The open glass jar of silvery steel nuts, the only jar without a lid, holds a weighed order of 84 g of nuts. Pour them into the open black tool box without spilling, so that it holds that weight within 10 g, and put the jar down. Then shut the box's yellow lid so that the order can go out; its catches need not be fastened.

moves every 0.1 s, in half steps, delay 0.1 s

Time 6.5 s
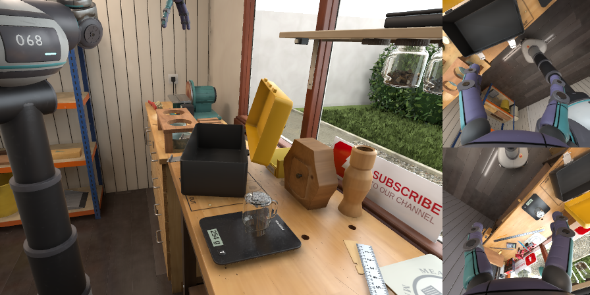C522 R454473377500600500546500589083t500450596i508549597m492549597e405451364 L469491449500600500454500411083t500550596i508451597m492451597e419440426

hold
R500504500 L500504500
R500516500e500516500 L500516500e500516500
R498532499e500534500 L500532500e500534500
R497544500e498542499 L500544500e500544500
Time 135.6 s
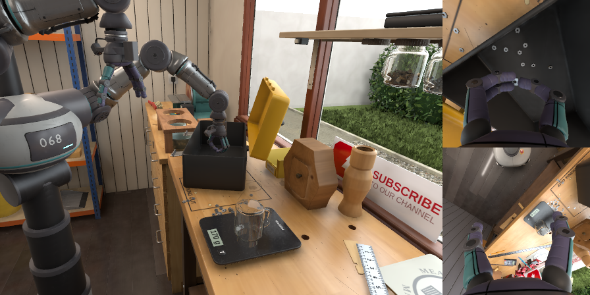C522 R454526377500600500546500589083t500450596i508549597m492549597e405504364 L500586457500600500421500561003t500507584i508494585m492493585e453512458

L503480495501502498500t500505498m500496498
L510468485502506494500t500505499m500496499
L531472460503510490500t500502500m500497501
L552482434504512488500
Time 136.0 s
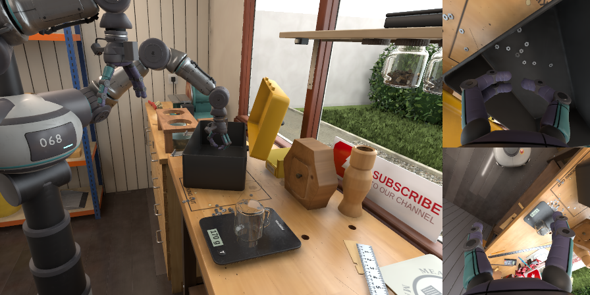C522 R454526377500600500546500589083t500450596i508549597m492549597e405504364 L501582455502600501422501563011t500512583i508489585m492490583e452510457

L564492420505512486500t500500501
L565500419505514486500
L561518425505514486500
L551540435504512488500
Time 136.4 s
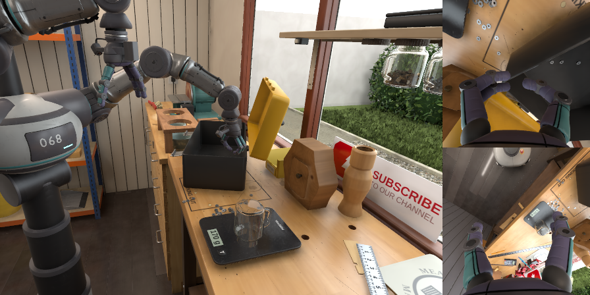C522 R454526377500600500546500589083t500450596i508549597m492549597e405503364 L514580440512599504429506570013t500513584i508488585m492489584e457517446

L533568457501508491500
L514590480502504494500
L503600495501502496500
L500596500
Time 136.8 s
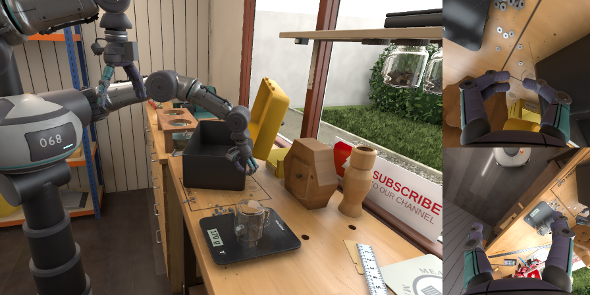C522 R454526377500600500546500589083t500450596i508549597m492549597e405503364 L521594430519598505434509575014t500513584i508488585m492488584e463531438

L499576502
L499550502
L499526502
hold
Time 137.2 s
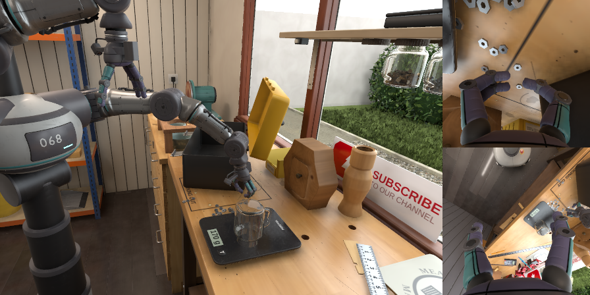C522 R454526377500600500546500589083t500450596i508549597m492549597e405503364 L522610430520598505434510575014t500513584i508488585m492488584e464543437

hold
hold
hold
L500508500500502500500
L502518501
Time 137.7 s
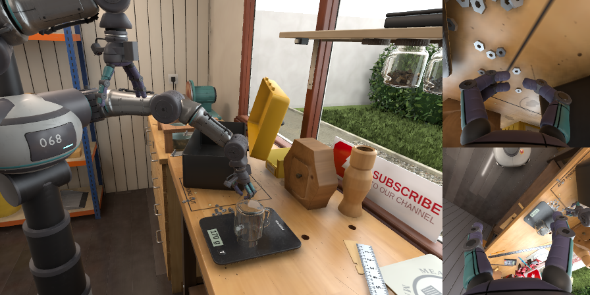C522 R454526377500600500546500589083t500450596i508549597m492549597e405504364 L522612430520598505435510575014t500513584i508488585m492488584e465544437

L502518501
L500512500
hold
hold
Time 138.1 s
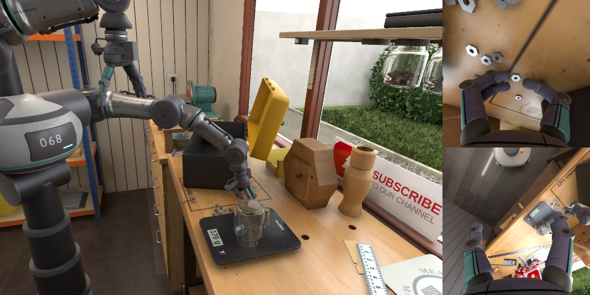C522 R454526377500600500546500589083t500450596i508549597m492549597e405504364 L522615430520598505435510575013t500513584i508488585m492488584e465548437

L500502500t500498501i500502500m500501501
Lt500495501i500505500m500505501
Lm500505500
Lt500498500i500502500m500503500
Lt500499499i500502499m500502499
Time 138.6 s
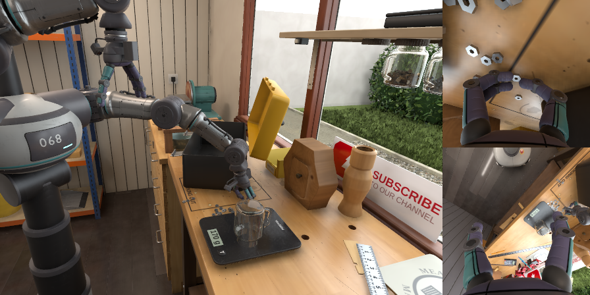C522 R454526377500600500546500589083t500450596i508549597m492549597e405503364 L522615430520598504435510575006t500509584i508491585m492492585e465548437

hold
hold
hold
hold
